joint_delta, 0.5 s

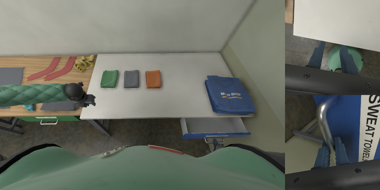R joints -5 70 -78 101 -57 -64 44, 292 -575 704, 80 -25 -55, 57 1 82, 12. L joints 72 74 -111 135 47 -64 72, 476 343 992, 17 0 -99, 0 -100 0, 32. Torso joints 930. Base. Head 0 58. Camera 126 -1 1674, 53 0 -85, 0 -100 0

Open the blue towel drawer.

R464503489505475469528488 L500500500499500500500500 B500500500 E500500
